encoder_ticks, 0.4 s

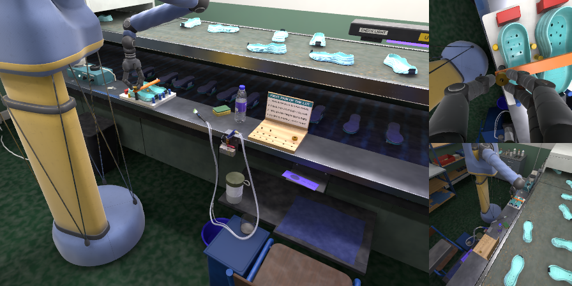R joints 74 32 -114 124 -69 -29 -148, 460 -108 865, -1 1 -100, 83 -55 -1, 18, tips 0 -21 177, 15 20 178, -15 18 178. Torso joints 910. Base. Camera -1011 -1080 1562, 80 24 -55, 30 -96 1
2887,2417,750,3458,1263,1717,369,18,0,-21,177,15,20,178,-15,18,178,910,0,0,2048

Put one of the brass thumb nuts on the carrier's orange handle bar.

2870,2420,775,3454,1239,1716,668,2,0,-13,174,15,13,176,-15,15,177,910,0,0,2048
